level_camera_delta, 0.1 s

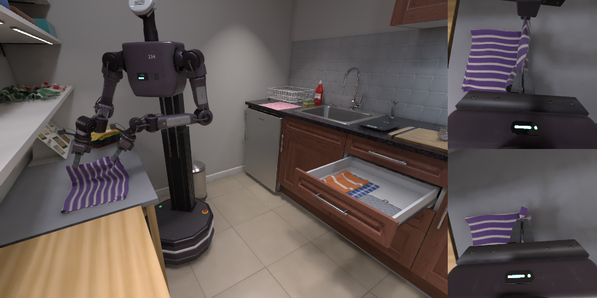R -721 461 921, -37 90 -22, -38 7 92, 4. L -568 459 986, -58 76 -30, -38 7 92, 3. Base. Camera 1356, -1 39 92, 100 2 0

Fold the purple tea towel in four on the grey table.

R508494478502500501497 L508494478503500501499 B500500500
